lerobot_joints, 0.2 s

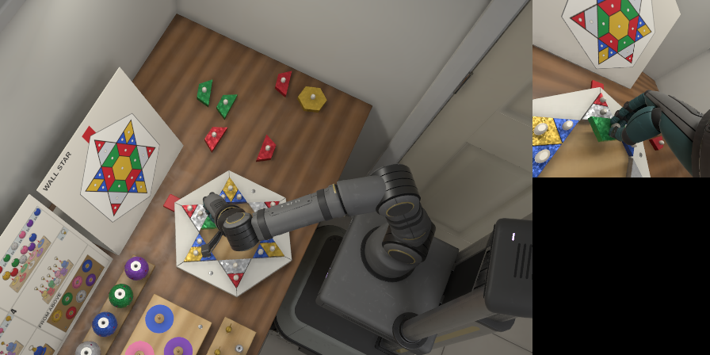R joints -2 19 36 97 -51 68 93, 488 155 72, -3 -3 -100, 79 -61 0, 4, tips 12 29 104, 20 44 105, 5 47 105. Torso joints 384. Base. Camera 324 559 1461, 7 -37 -93, -90 -43 11
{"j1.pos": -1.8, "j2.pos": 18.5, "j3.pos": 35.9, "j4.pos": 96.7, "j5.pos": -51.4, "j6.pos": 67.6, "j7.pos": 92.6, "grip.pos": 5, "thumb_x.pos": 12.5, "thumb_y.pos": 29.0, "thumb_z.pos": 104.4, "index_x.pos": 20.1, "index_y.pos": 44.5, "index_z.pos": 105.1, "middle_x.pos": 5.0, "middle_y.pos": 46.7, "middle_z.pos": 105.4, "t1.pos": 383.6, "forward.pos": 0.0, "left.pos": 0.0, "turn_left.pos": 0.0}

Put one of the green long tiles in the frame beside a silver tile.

{"j1.pos": -3.4, "j2.pos": 20.5, "j3.pos": 35.1, "j4.pos": 96.6, "j5.pos": -53.0, "j6.pos": 68.8, "j7.pos": 96.0, "grip.pos": 0, "thumb_x.pos": 12.4, "thumb_y.pos": 36.2, "thumb_z.pos": 102.4, "index_x.pos": 19.1, "index_y.pos": 41.9, "index_z.pos": 104.3, "middle_x.pos": 4.8, "middle_y.pos": 41.0, "middle_z.pos": 102.8, "t1.pos": 383.6, "forward.pos": -0.2, "left.pos": 0.0, "turn_left.pos": 0.0}
